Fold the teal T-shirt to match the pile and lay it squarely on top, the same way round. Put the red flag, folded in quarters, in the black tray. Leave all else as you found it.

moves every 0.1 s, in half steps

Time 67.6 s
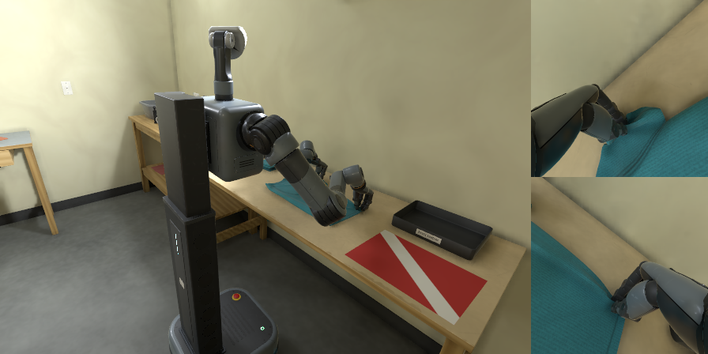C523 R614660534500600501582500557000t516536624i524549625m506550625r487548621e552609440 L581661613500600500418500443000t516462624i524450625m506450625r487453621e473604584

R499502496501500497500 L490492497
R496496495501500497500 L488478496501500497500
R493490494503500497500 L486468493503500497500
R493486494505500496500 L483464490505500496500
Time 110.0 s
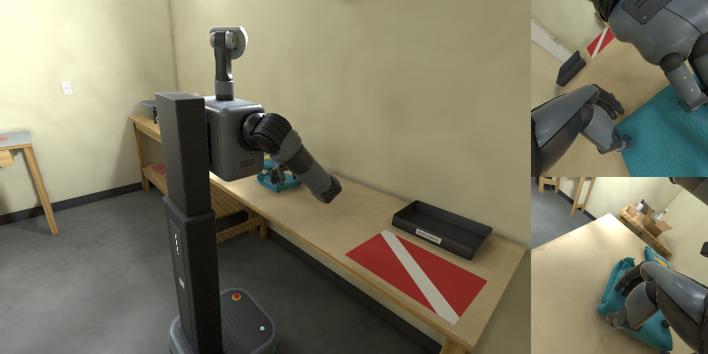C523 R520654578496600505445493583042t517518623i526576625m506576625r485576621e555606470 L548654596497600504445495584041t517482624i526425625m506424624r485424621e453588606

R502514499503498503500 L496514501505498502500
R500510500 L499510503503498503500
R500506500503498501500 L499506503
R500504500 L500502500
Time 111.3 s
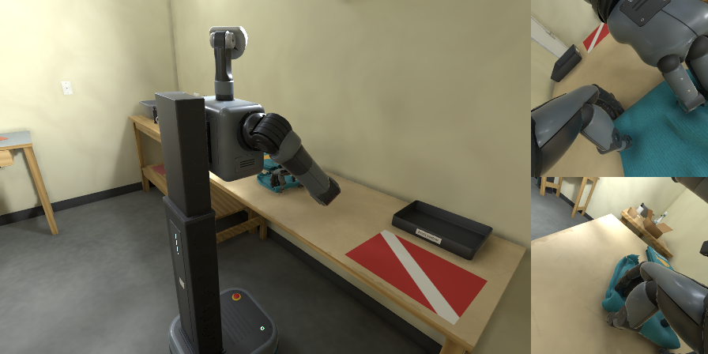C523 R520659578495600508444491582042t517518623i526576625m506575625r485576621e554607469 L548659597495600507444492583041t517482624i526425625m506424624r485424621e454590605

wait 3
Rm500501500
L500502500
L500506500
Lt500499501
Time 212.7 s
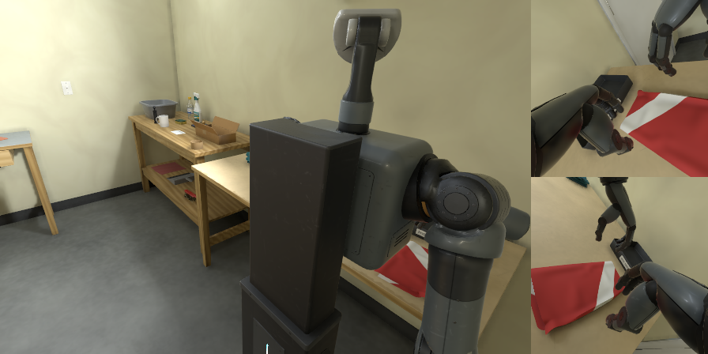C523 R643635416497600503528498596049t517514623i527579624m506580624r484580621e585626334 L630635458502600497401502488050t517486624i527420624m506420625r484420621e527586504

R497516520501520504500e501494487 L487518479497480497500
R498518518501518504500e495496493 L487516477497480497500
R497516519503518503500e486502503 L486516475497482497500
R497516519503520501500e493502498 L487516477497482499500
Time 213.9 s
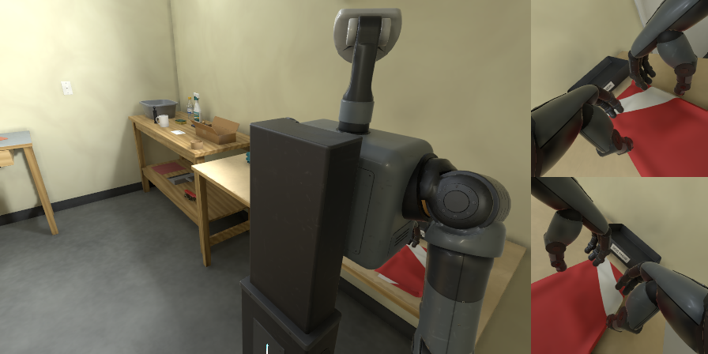C523 R642650425493600507557498582049t517514623i527579624m506580624r484580621e581625332 L624650447507600493409503458050t517486624i527420624m506420625r484420621e525602494

R498516501 L498518501
R498508501
R500502500 L500502500
R502500499500502500500
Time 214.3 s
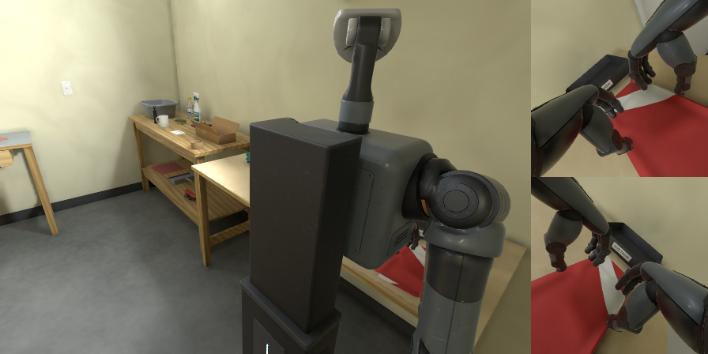C523 R642652425494600507557497582049t517514623i527579624m506580624r484580621e581625332 L624652447507600493409503458050t517486624i527420624m506420625r484420621e524603493

hold
R500500500500500500500
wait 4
R500504500 L500504500
R497508499 L499508498
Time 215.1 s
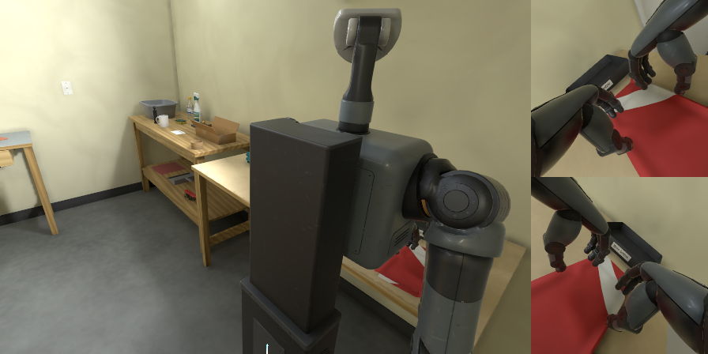C523 R642652425494600508557497582049t517514623i527579624m506580624r484580621e580625332 L624652447507600493409503458050t517486624i527420624m506420625r484420621e524603493

R497512499 L499512498
R499514498 L499516498
R499516498 L499516498
R499516498 L499516498e498500501
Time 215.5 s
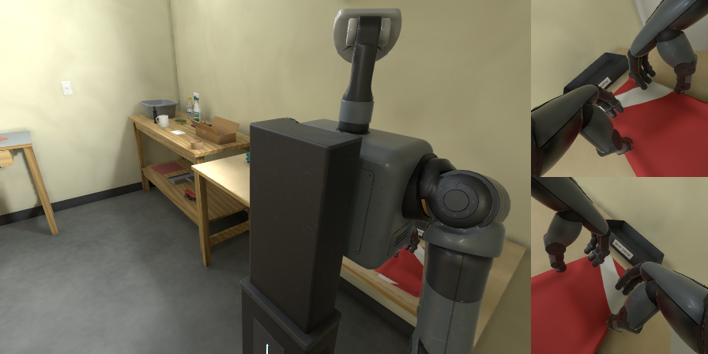C523 R641655425494600508557497582049t517514623i527579624m506580624r484580621e579625331 L623655447507600493409503458050t517486624i527420624m506420625r484420621e524604492

R499516498 L497514499e499498503
R498512501 L498512501
R498508501 L500508500
R500506500 L500504500
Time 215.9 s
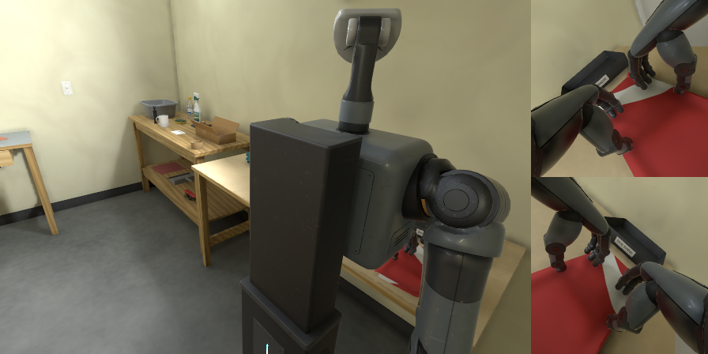C523 R641658425494600507557497582049t517514623i527579624m506580624r484580621e579625331 L623658447507600493409503458050t517486624i527420624m506420625r484420621e524604492

L500502500
hold
hold
R500506500 L499506498
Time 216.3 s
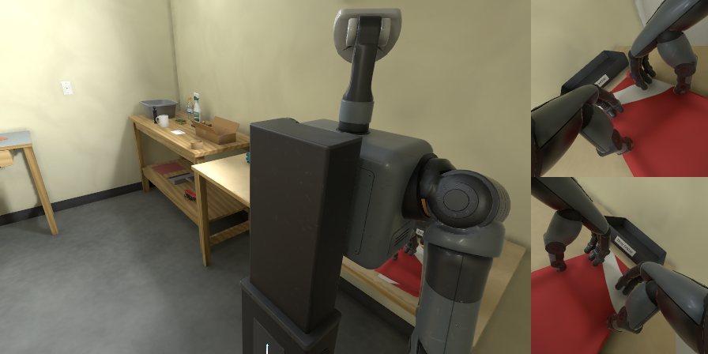C523 R641658425494600507557497582049t517514623i527579624m506580624r484580621e579625331 L623658447507600493409503458050t517486624i527420624m506420625r484420621e523604492

R500510500 L499512498
R500514500 L500514500
R500512500 L501512502
R500508500 L500508500
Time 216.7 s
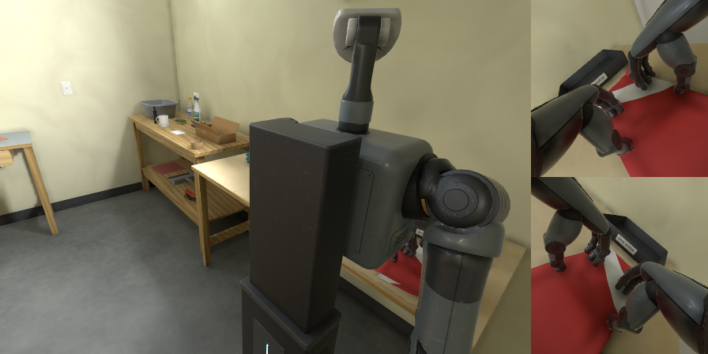C523 R641660425494600508557497582049t517514623i527579624m506580624r484580621e579624331 L623660446507600493409503458050t517487623i527420624m506420625r484420621e523605492

hold
R500506500
Rt500499501
hold
Rt501499501
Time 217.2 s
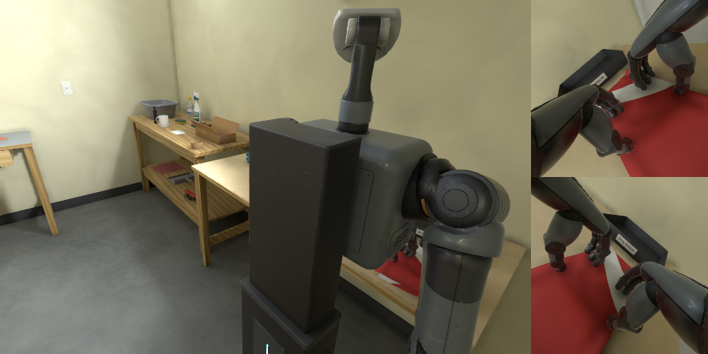C523 R641660425494600507557498582049t516514624i527579624m506580624r484580621e579625331 L623660446507600493409503458050t516487623i527420624m506420625r484420621e524605492

hold
Rt501500500i500499500m500499500r500499500 Lt501497500i500501500m500501500r500501500
R500510500t500504500i500495500m500495500r500495500 Lt501493500i500505500m500505500r500505500
L499510503
R500512500t500505500m500496500r500495500 L501512502t500495500i500505500m500505500r500505500
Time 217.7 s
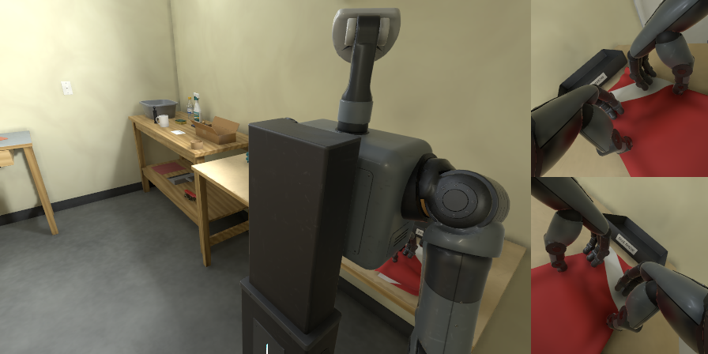C523 R641660425494600507557498582044t516515624i526576624m506576624r485576621e579625331 L623660446507600493409503458044t517484623i526424625m506424625r485424621e523605492

Ri500496500m500496500r500495500 Lt500495500i500505500m500505500r500504500
Rt501505500m500496501r500495500 L501512504i500505500m500505500r500504500
Ri500496500m500496500r500495500 Li500504500m500505500r500504500
Rt501505500i500496500m500495500r500495500 Lt501495500i500504500m500505500r500504500
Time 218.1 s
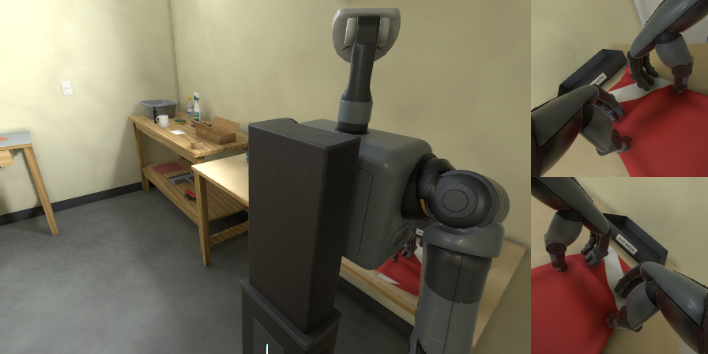C523 R641660425494600507557498582039t516516624i526571624m506571625r485570621e579625331 L623660446507600493409503458037t516484623i526430625m506430625r485429621e524605492

Rt501506500m500495500r500495500 Li500504500m500505500r500504500
Ri500497501m500495500r500495500 Lt501494500i500504500m500505500r500504500
Rt501502500i500497501m500495500r500495500 Li500504500m500505500r500504500
Ri500496500m500495500r500495500 Lt501498500i500504500m500505500r500504500
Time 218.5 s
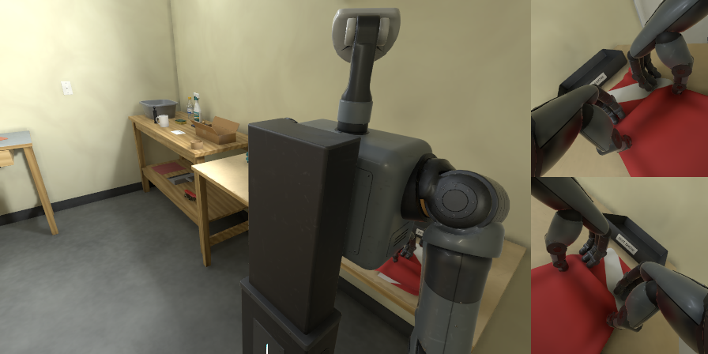C523 R641660425494600507557498582033t516516624i525567625m506565625r486564621e579625331 L623660446506600493409503458030t516482624i525435625m506437625r486434621e524605492

Ri499493500m500495500r500495500 Li500504500m500505500r500504500
Ri499493500m500495500r500495500 Li500505500m500505500r500504500
Rm500495500r500495500 Lt500499500i500505500m500505500r500504500
Ri499493500m500495500r500495500 Li500505500m500505500r500504500
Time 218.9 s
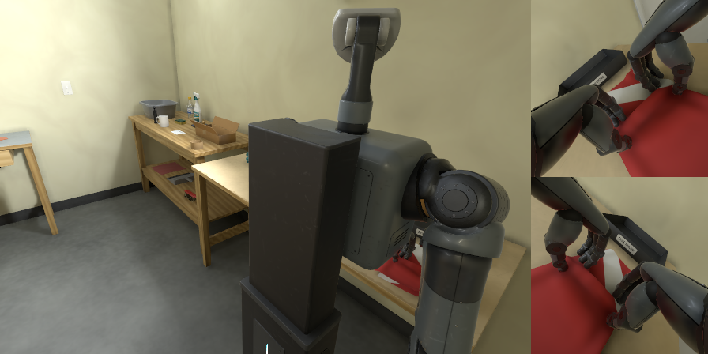C523 R641660425494600507557498582028t516516624i525561625m506560625r486558621e579625331 L623661446507600493409503458026t517483623i525440625m506442625r486438621e524605492

Ri499493500m500495500r500495500 Li500505500m500505500r500504500
Ri499493500m500495500r500495500 Li500505500m500505500r500504500
Ri499492499m500495500r500495500 Li500505500m500505500r500504500
Ri499493499m500495500r500495500 Li499505500m500506500r500504500
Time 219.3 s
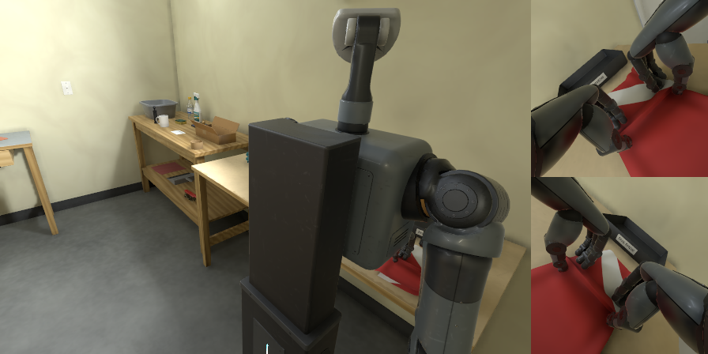C523 R641660425494600507557498582020t516516624i524551625m506553625r487551621e579625331 L623660446507600493409503458019t517483624i524446625m506449625r487444621e524605492

Rm500495500r500495500 Li499505500m500505500r500504500
Rm500495500 Li499506499r500504500
Rt501518498i500495499m500498499 Lt501484498i500506497m500503498r501507500
Rt503532493i499488495m500495497 Lt502470493i499513494m500506496
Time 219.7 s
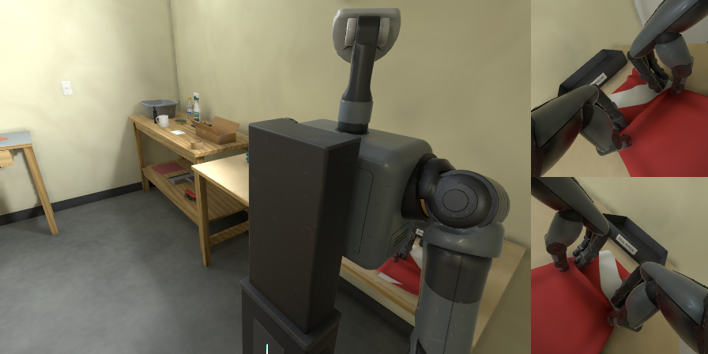C523 R641660425494600507557498582008t517522624i523546623m506548624r487547621e579625331 L623661446507600493409503458007t517478623i523454623m506454624r487450621e524605492

Rt504543486i498481490m500491495 Lt504459487i499517491m500509494
Rt504534486i499483491m500490495 Lt504468488i499515493m500508496
Lt504470488i499517492
Rt504534486 Lt504470487i499518490
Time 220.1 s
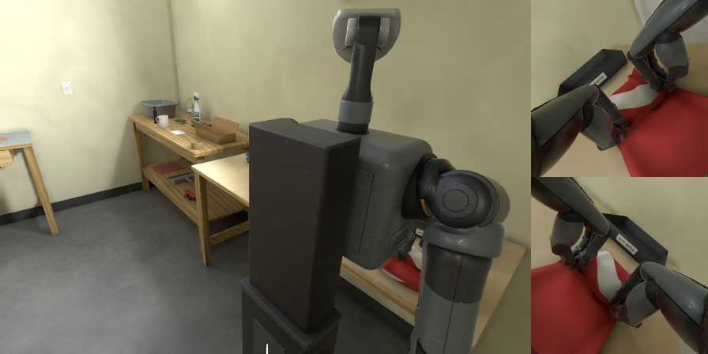C523 R641661425494600508557497582000t517530623i523545623m506545623r487547621e579625331 L623661446507600493409504458000t516467622i523455623m506457622r487453621e523605491

Rt504534485m500492496 Lt505468486
hold
Rt504534485
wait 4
R502508499
R502502499 L499502503
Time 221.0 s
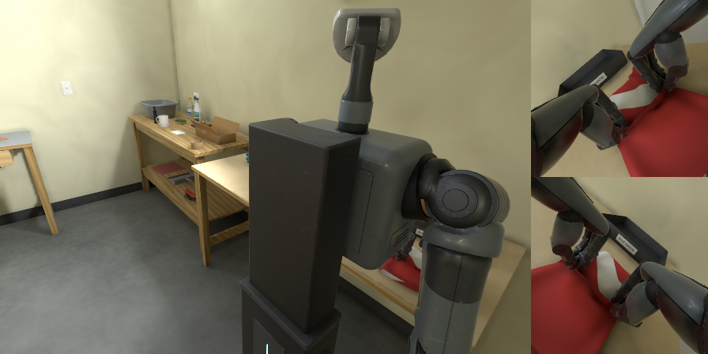C523 R641661425494600508557497582000t517531623i523546623m506545623r487547621e578625331 L623661446507600493409504458000t516466622i523454623m506456623r487453621e523605491

R502496499 L499496503
R502486499t504534485 L501486502
R500476500 L501476502
R501470502 L501470502
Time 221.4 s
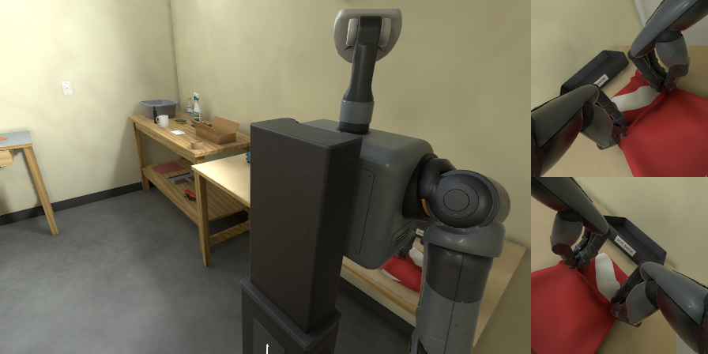C523 R641658425494600508557498582000t517531623i523546623m506545623r487547621e579625331 L623658447507600493409503458000t516466622i523454623m506456623r487453621e523605492

R503468503 L503466503
R506466504502500499500 L505464507499500498500e507484512
R507462508 L506462509
R508458510 L506460510502500499500
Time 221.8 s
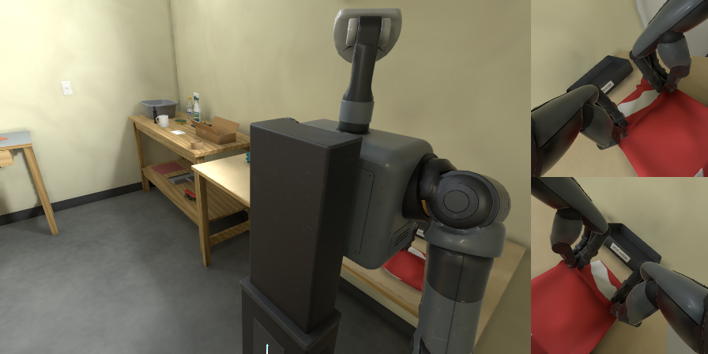C523 R642650426494599509557496582000t517531623i523546624m506545623r487547621e581625333 L624650448508599493409504458000t516466622i523454623m506456623r487453621e524602494

R506458509502500499500 L508458510502500499500
R508456510t504534485 L508458510501500497500
R508456510 L508456510
R509456512501500497500 L509456512
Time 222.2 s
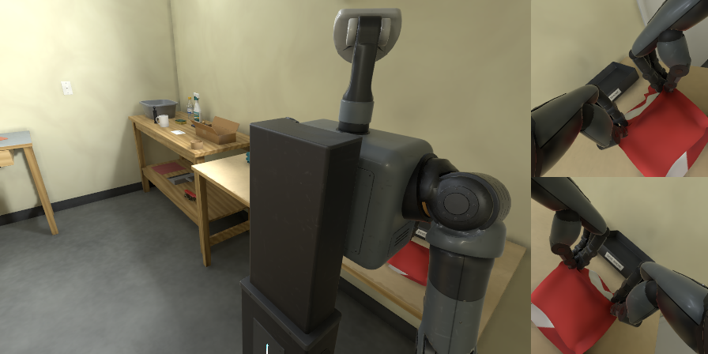C523 R644642428495599510558495582000t517532623i523546624m506545624r487547621e586626336 L626642450509599494409506458000t516466622i523454623m506456623r487453621e526599496

R511460511 L511456513501500497500e511480513
R512462515502500499500 L512462515
R516462518 L514462518501500497500
R516464519502500499500e539500521 L516466519
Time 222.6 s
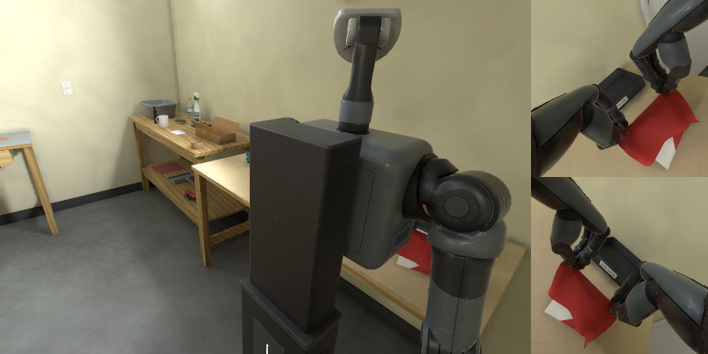C523 R647632432496599511558494582000t517532623i523547624m506545624r487547621e591627342 L629632453511599494410508458000t516466622i523454623m506456623r487453621e528595499

R518466523503500497500e542498518 L520466522501500497500
R520468524 L520468524503500497500
R520468524504498499500 L518468525
R520466524e540494521 L519466527501500497500
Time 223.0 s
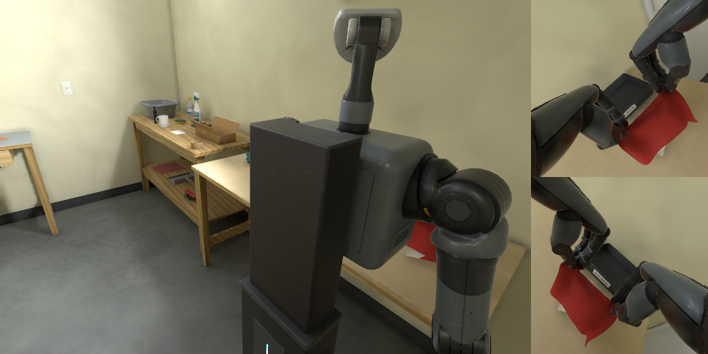C523 R651624437497599513557491582000t517532623i523547624m506545624r487547621e600627347 L633624458513599496410510458000t516466622i523454623m506456623r487453621e530592501

R520468524503500497500e542492520 L518468525501500497500
R520470524 L520468522503500497500
R520470524504500499500 L520470524
R517472521 L518472523501500497500
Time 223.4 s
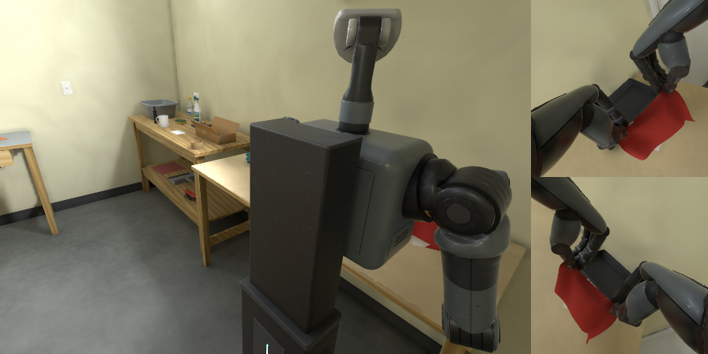C523 R656617442499599515557488582000t517532623i523547624m506545624r487547621e608625353 L638617464515599497410512458000t516466622i523454623m506456623r487453621e532588502

R513476516502500499500 L514476518500500496500
R511482511 L509484512
R507488508501500497500 L507488508
R504494505 L503494503
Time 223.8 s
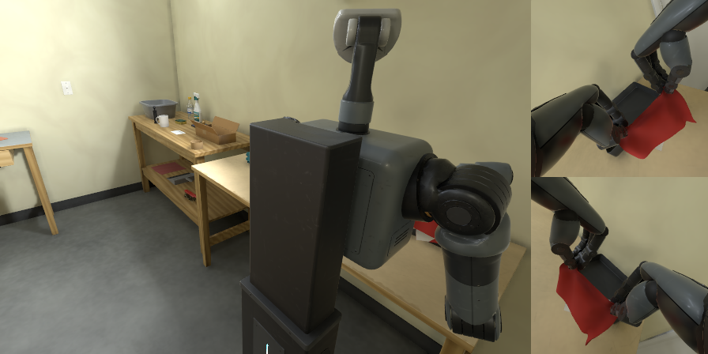C523 R659613445500599516557487581000t517532623i523547624m506545624r487547621e612624356 L641613467516599497410514458000t516466622i523454623m506456623r487453621e533587503

hold
L500500500
hold
hold
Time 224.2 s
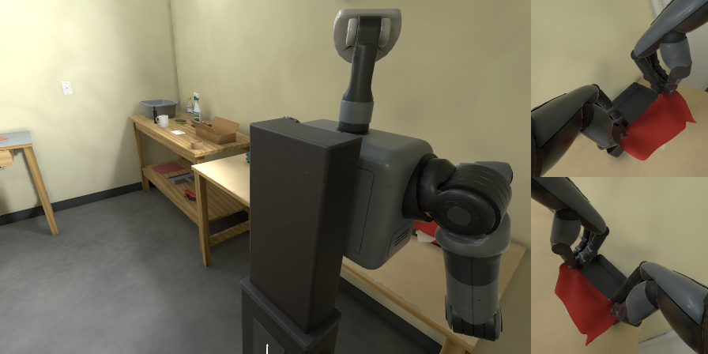C523 R659613446500599516557487581000t517532623i523547624m506545624r487547621e612624357 L641613467516599497410514458000t516466622i523454623m506456623r487453621e533586503

hold
hold
hold
hold
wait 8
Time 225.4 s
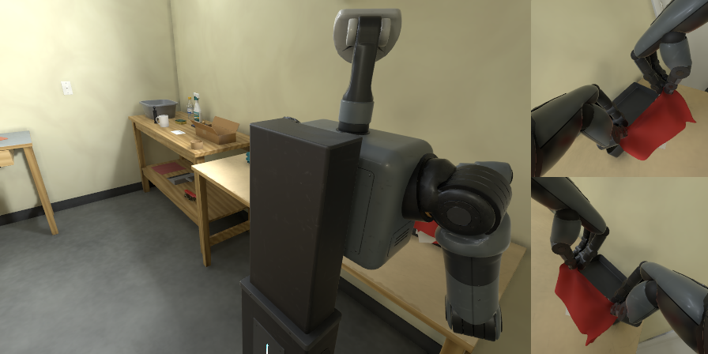C523 R659613446500599516557487581000t517532623i523547624m506545624r487547621e612624357 L641613467516599497410514458000t516466622i523454623m506456623r487453621e533586503

R498496501495500498500 L500502500497500497500
R498490501491500493500 L500504500491500493500e484502502
R499484503485500489500 L500504500485502489500
R497482503480498487500 L499506498481502486500
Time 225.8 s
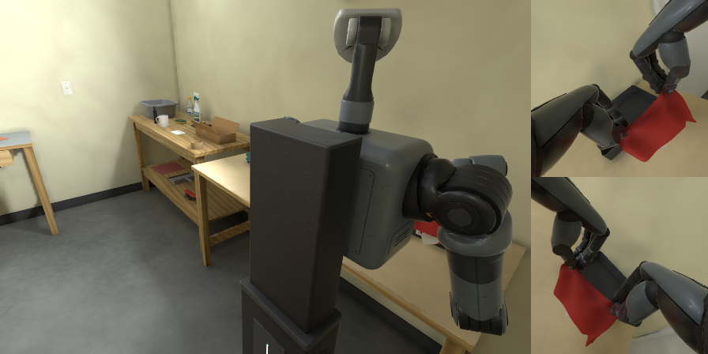C523 R659611446506600507556491583000t517532623i523547624m506545624r487547621e615622358 L641614467522597488411515458000t516466622i523454623m506456623r487453621e530587503

R495482504479498485500 L501508497481502484500
R497480503479498485500 L504506499481502484500
R497480503479498485500 L503506497479502485500
R498482505479498485500 L501508497480502487500
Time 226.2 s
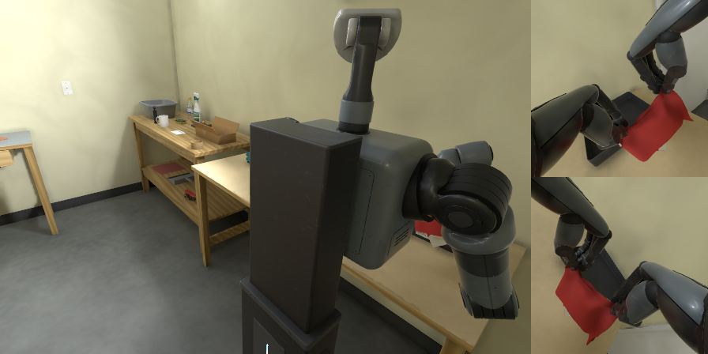C523 R658607446516598493554497584000t517532623i523547624m506545624r487547621e623618363 L642615466532592475412519456000t516466622i523454623m506456623r487453621e522592502

R498482505477498485500 L501510497480502487500
R497482503477498485500 L503508501481502484500
R497484503479498485500 L503510497479502485500m500508495
R499484503479500485500 L504510494481500484500
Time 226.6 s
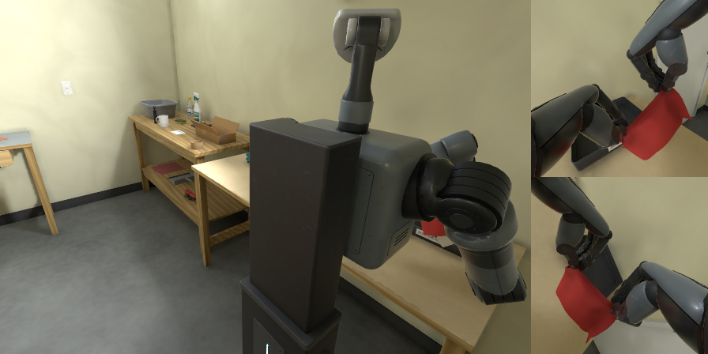C523 R658602446529592475553506585000t517532623i523547624m506545624r487547621e629613369 L643617465542581460414522454000t516464622i523453624m506455624r487453621e517597499

R498486501479500485500 L508510488481500484500
R499486503481498484500e508486525 L510508487480502482500
R500488504483498485500e442522555 L510506487483502483500
R497490503483500485500e419532562 L509508490485500484500
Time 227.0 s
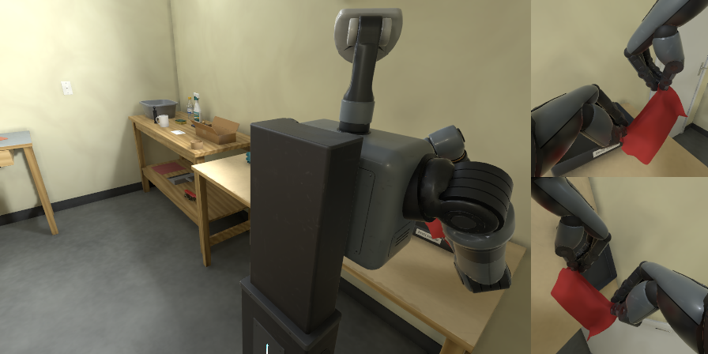C523 R659600446539584463553512584000t517532623i523547624m506545624r487547621e627612377 L646618461551569449416526452000t515464622i523454623m506454624r487453621e513603494

R494492502481500486500e444516544 L507508491483500485500
R496490501481500484500e466504533 L509508490483500483500
R498490501480500482500e472502528 L513508484480500482500
R498490501480500482500e479498523 L513510484480500482500
